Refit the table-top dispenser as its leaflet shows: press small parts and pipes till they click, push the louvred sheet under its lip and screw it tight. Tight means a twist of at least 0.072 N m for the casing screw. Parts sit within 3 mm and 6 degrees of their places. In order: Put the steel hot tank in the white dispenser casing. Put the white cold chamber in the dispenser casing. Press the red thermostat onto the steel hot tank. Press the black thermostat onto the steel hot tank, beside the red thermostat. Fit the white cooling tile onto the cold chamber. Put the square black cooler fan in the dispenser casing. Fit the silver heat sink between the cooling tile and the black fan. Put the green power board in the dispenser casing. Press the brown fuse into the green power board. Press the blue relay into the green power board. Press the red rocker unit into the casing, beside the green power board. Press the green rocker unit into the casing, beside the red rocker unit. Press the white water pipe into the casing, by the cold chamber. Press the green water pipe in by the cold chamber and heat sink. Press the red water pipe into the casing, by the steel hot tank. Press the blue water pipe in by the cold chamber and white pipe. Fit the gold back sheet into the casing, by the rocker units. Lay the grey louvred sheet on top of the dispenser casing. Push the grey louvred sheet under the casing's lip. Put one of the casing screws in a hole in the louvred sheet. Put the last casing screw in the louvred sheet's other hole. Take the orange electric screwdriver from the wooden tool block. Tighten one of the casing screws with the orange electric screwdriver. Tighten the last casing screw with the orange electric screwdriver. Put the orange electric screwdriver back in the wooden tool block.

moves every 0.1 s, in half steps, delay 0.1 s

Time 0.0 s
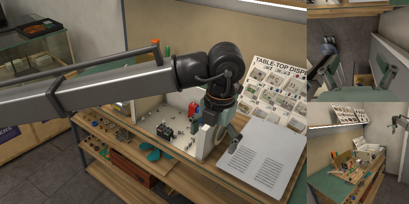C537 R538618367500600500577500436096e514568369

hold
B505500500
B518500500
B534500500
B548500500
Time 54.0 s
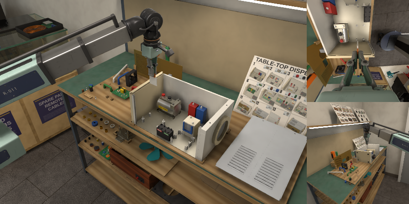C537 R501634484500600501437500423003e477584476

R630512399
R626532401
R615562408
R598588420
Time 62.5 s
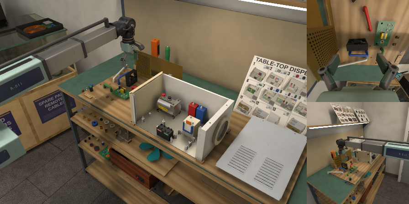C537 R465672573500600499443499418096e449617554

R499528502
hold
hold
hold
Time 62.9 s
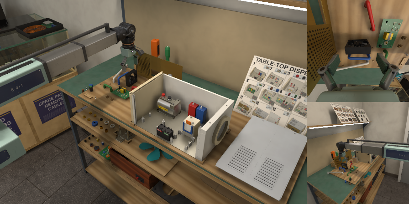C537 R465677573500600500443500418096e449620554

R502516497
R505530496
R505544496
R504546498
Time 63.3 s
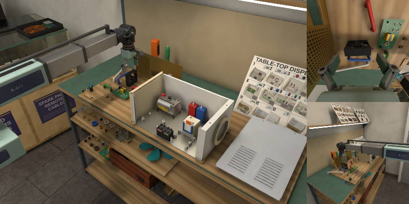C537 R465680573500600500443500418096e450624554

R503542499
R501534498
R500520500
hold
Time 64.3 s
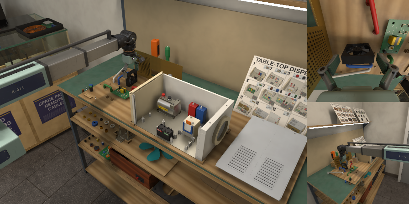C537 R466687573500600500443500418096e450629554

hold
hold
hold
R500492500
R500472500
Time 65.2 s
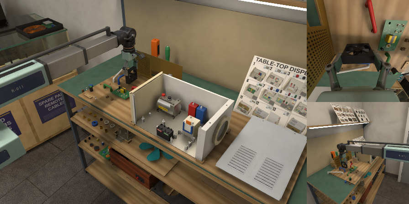C537 R466680573500600500444500417079e450623554

R508354484500478500500
R514346469500474500500
R525352447500470500500
R537364424500468500500
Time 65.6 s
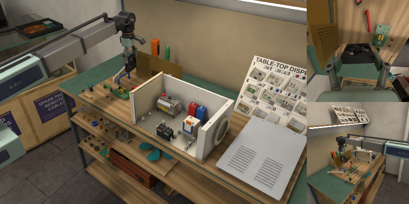C537 R467658571500600500453500412079e451604552

R550388399500466500500
R561414378500464500500
R567444363500462500500
R571468353499460502500
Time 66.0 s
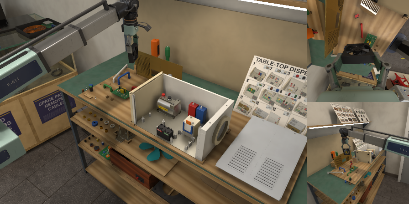C537 R474638557500600500471500404079e457586539

R572486352500460500500
R573494350498458499500
R571498349498458499500
R572500347498456499500
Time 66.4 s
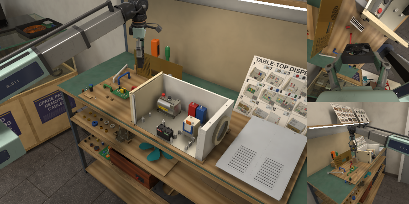C537 R487634530500600501496501400079e469583512

R574502348498456499500
R574502348500456500500
R574502348498456499500
R574502348498458499500
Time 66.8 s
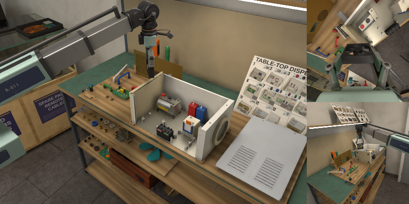C537 R497634508500600501518501402079e476583496

R574502348498458499500
R573504350500458500500
R573510350500460500500
R572522352498460499500
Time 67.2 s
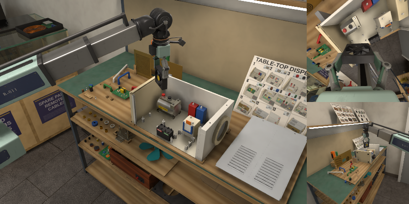C537 R509635484500600501541501409079e487584475

R569542357498462499500
R565564366498464499500
R558592383498466499500
R547618404498468499500
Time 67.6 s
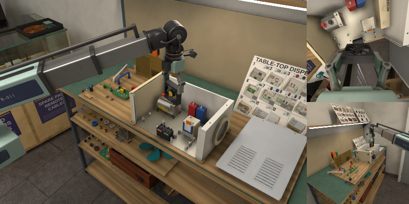C537 R522642458500600501561501421079e499592450

R533632431498472499500
R521636454500476500500
R511624474500480500500
R506608487500484500500
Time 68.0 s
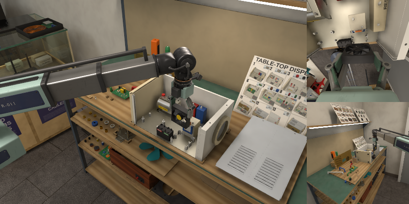C537 R527660447500600500572500431079e503606443

R501584494
R501562498500494500500
R500540500
hold
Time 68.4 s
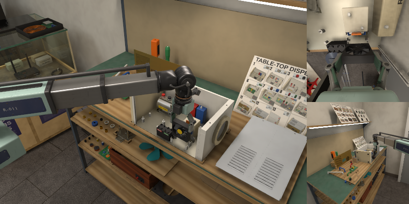C537 R528677445500600500577500436079e503621441

hold
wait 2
R498500499
R498504499
R498508499
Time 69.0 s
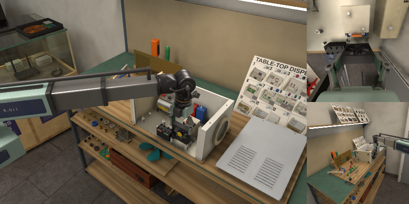C537 R528678445500600500577500436079e503622441

R498512499
R500512500
R500514500
R500514500
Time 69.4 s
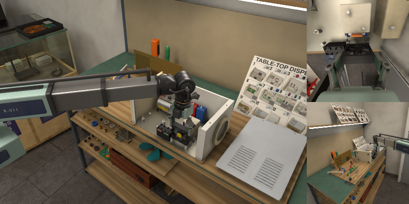C537 R528680445500600500577500436079e503624441

R500516500
R499516502
R499514502
R500514500
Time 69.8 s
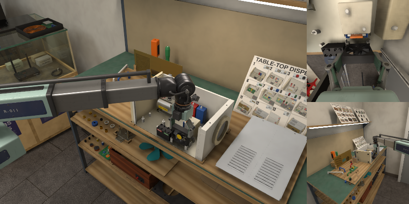C537 R528683445500600500577500436079e503625441

R500514500
R500514500
R500510500
R500508500
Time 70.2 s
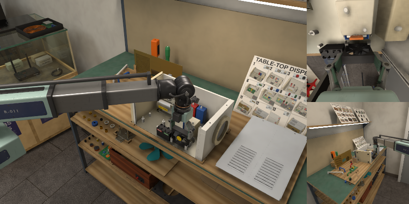C537 R528685445500600500577500436079e503628441

R500506500
R500508500
R500510500500500500500
R500500500
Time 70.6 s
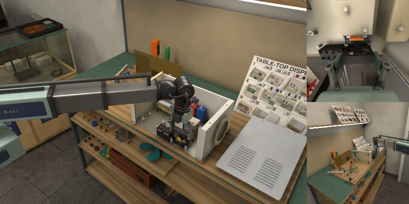C537 R528686445500600500577500436079e503628441

hold
hold
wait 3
R500500500500500500510
R500500500500500500507
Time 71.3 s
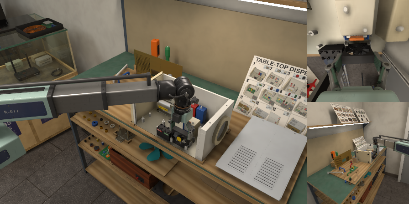C537 R528686445500600500577500436079e503628441

hold
hold
hold
hold
R500482500
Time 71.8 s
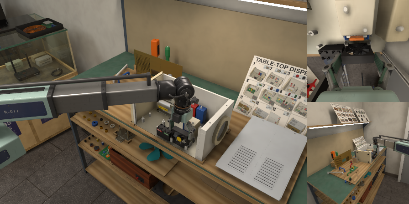C537 R528686445500600500577500436086e503628441

R499462502
R498434508498496499500
R493414519497490498500
R486402545493480496500
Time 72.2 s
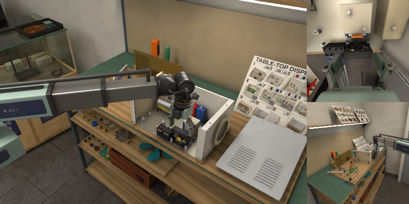C537 R527679446500600500578500437086e503624442

R478398574491472495500
R468406602488462493500
R462416624486456492500
R459428636484450492500
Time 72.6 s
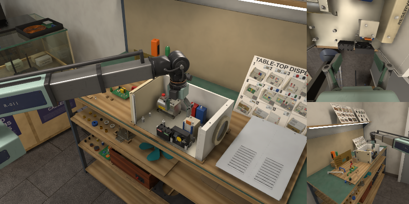C537 R524663458504600495587494451086e499610452

R456436644482446491510
R457442647481442493500
R454448648478440494500
R454450648475438494500
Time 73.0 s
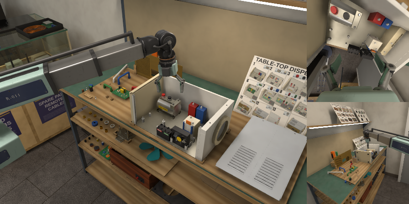C537 R516651484512598486598485484096e486599482

R453452649474438496500
R455458651473438498500
R454468652472440499500
R455492651469442500500
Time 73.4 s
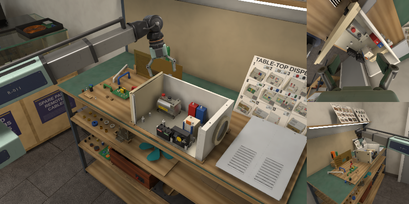C537 R509645505520596478597484517096e479595501

R455522646471444501500
R462566627470448503500
R470600603473452502500
R479622569476460504500
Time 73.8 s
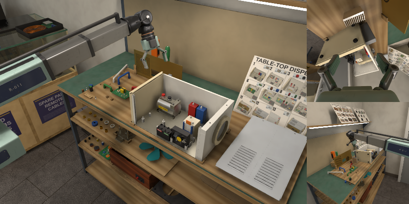C537 R503649528527591470587490548096e469599526

R486624543481466505500
R493612519485474502500
R496594510489480503500
R498570503493488500500
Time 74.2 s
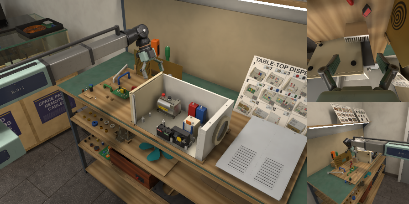C537 R500671535532588465576499565096e464621538

R500550500
R500530500
hold
hold
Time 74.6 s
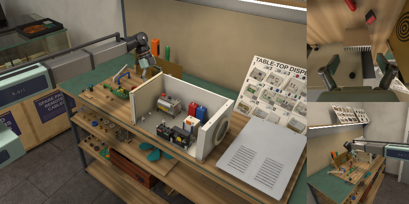C537 R500677535533587464574500567096e464627538

hold
R498522499
R496544500
R496558500
R496554500
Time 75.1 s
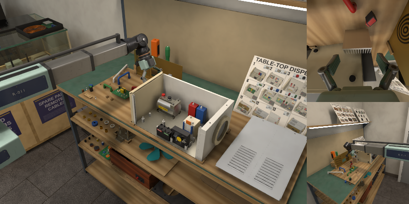C537 R500680535533587464574500567096e463629538

R498536499
hold
hold
hold
